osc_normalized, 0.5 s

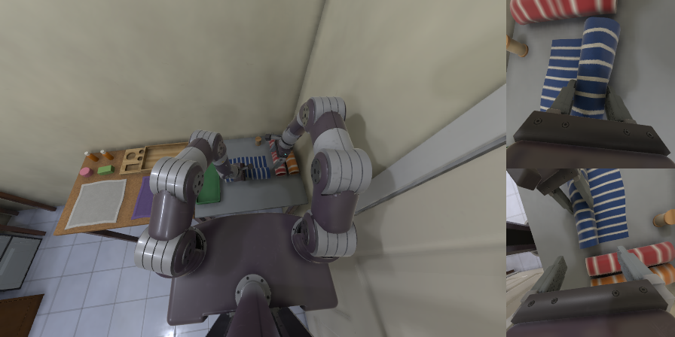R 480 -154 164, -1 31 -95, 100 0 -1, 94. L 466 -14 42, 32 -47 -82, -93 -1 -36, 54. Base. Camera 10 -6 913, 49 -4 -87, -8 -100 0

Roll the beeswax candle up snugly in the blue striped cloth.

[0.000, 0.000, 0.000, 0.000, 0.000, 0.000, -1.00, 0.049, -0.007, 0.012, -0.005, 0.297, -0.001, 0.15, 0.000, 0.000, 0.000]
